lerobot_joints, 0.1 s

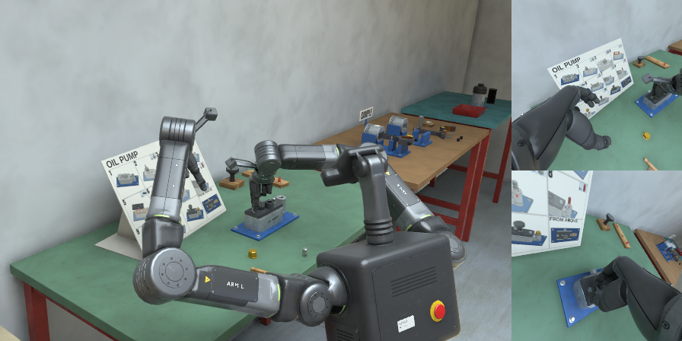R joints 141 0 -96 74 84 -98 95, 595 54 86, 0 0 -100, 91 -42 0, 5, tips 15 33 124, 16 59 126, 7 45 63, -10 42 56, -22 42 50. L joints 3 109 69 97 115 -88 52, 457 332 260, 8 -50 -86, -99 -17 1, 70, tips 15 -4 125, 24 -89 126, 6 -89 126, -10 -40 66, -22 -39 60. Torso joints 79. Base. Camera -636 844 714, 80 -51 -33, -52 -85 5
{"right_j1.pos": 141.4, "right_j2.pos": -0.2, "right_j3.pos": -95.9, "right_j4.pos": 74.2, "right_j5.pos": 84.4, "right_j6.pos": -97.7, "right_j7.pos": 94.9, "right_grip.pos": 5, "right_thumb_x.pos": 14.7, "right_thumb_y.pos": 32.6, "right_thumb_z.pos": 124.2, "right_index_x.pos": 16.3, "right_index_y.pos": 58.8, "right_index_z.pos": 125.7, "right_middle_x.pos": 6.8, "right_middle_y.pos": 45.3, "right_middle_z.pos": 62.7, "right_ring_x.pos": -10.0, "right_ring_y.pos": 42.2, "right_ring_z.pos": 56.0, "right_little_x.pos": -22.0, "right_little_y.pos": 42.1, "right_little_z.pos": 50.5, "left_j1.pos": 3.0, "left_j2.pos": 109.0, "left_j3.pos": 69.1, "left_j4.pos": 96.7, "left_j5.pos": 115.3, "left_j6.pos": -88.5, "left_j7.pos": 51.9, "left_grip.pos": 73, "left_thumb_x.pos": 14.7, "left_thumb_y.pos": -4.3, "left_thumb_z.pos": 124.7, "left_index_x.pos": 23.9, "left_index_y.pos": -89.3, "left_index_z.pos": 125.5, "left_middle_x.pos": 6.3, "left_middle_y.pos": -89.4, "left_middle_z.pos": 125.6, "left_ring_x.pos": -10.2, "left_ring_y.pos": -40.4, "left_ring_z.pos": 66.3, "left_little_x.pos": -21.6, "left_little_y.pos": -38.6, "left_little_z.pos": 59.6, "t1.pos": 79.4, "forward.pos": 0.0, "left.pos": 0.0, "turn_left.pos": 0.0}

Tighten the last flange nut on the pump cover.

{"right_j1.pos": 140.7, "right_j2.pos": 6.5, "right_j3.pos": -93.8, "right_j4.pos": 80.9, "right_j5.pos": 83.9, "right_j6.pos": -87.3, "right_j7.pos": 78.9, "right_grip.pos": 7, "right_thumb_x.pos": 14.7, "right_thumb_y.pos": 31.3, "right_thumb_z.pos": 124.2, "right_index_x.pos": 16.3, "right_index_y.pos": 60.8, "right_index_z.pos": 125.7, "right_middle_x.pos": 6.8, "right_middle_y.pos": 44.8, "right_middle_z.pos": 63.0, "right_ring_x.pos": -10.5, "right_ring_y.pos": 41.7, "right_ring_z.pos": 56.7, "right_little_x.pos": -21.6, "right_little_y.pos": 42.1, "right_little_z.pos": 50.3, "left_j1.pos": 3.0, "left_j2.pos": 109.1, "left_j3.pos": 69.1, "left_j4.pos": 96.7, "left_j5.pos": 115.4, "left_j6.pos": -88.5, "left_j7.pos": 52.0, "left_grip.pos": 73, "left_thumb_x.pos": 14.9, "left_thumb_y.pos": -3.6, "left_thumb_z.pos": 124.6, "left_index_x.pos": 23.9, "left_index_y.pos": -89.1, "left_index_z.pos": 125.5, "left_middle_x.pos": 6.2, "left_middle_y.pos": -89.3, "left_middle_z.pos": 125.6, "left_ring_x.pos": -10.3, "left_ring_y.pos": -40.6, "left_ring_z.pos": 66.0, "left_little_x.pos": -21.1, "left_little_y.pos": -39.1, "left_little_z.pos": 59.3, "t1.pos": 79.1, "forward.pos": -0.1, "left.pos": 0.1, "turn_left.pos": 0.0}
